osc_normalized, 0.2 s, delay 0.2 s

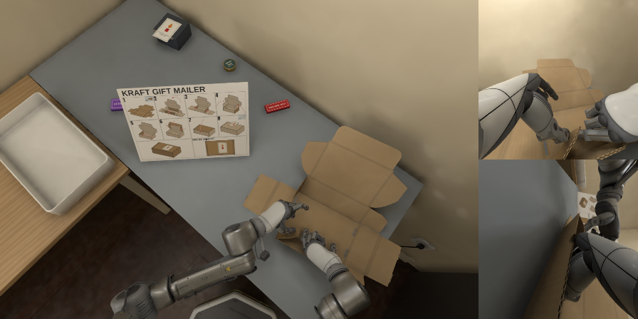R 582 -78 13, 65 -6 -76, 10 100 1, 57, tips 10 1 134, 12 100 135, 7 47 79, -11 44 71. L 606 14 74, 27 -67 -69, -90 7 -43, 45, tips 12 -9 134, 16 -94 135, 7 -47 81, -11 -44 72. Base. Camera 394 119 1026, 32 16 -93, 42 -91 -2

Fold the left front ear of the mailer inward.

[0.000, 0.000, 0.000, 0.000, 0.000, 0.000, -0.13, 0.000, 0.000, 0.000, 0.000, 0.000, 0.000, 0.000, 0.000, 0.000, 0.000, 0.000, 0.000, -0.030, -0.023, -0.031, 0.000, 0.000, 0.000, 0.10, -0.002, 0.010, 0.000, 0.000, 0.000, 0.000, 0.000, 0.000, 0.000, 0.000, 0.000, 0.000, 0.000, 0.000, 0.000]
